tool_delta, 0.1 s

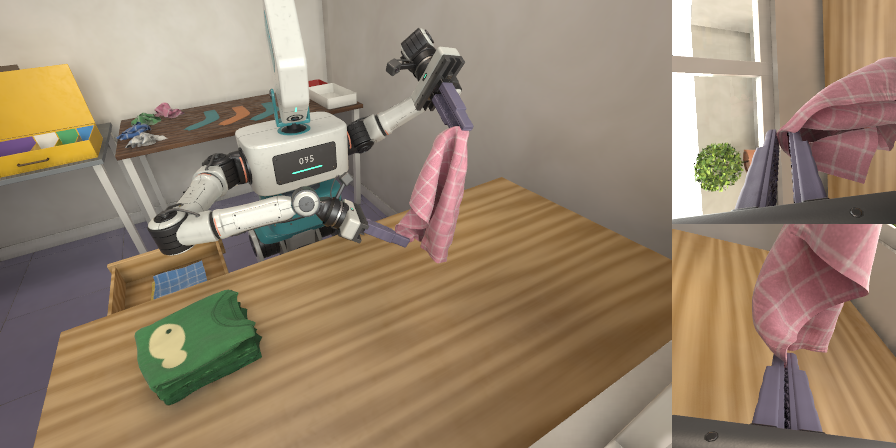R 134 514 628, 88 48 -1, 10 -20 -98, 2. L 239 246 645, 22 47 -86, -31 87 39, 13. Base. Camera 1450, -3 59 81, 100 6 0

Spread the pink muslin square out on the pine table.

R502512478495495492498 L483512505494504492494 B500500500
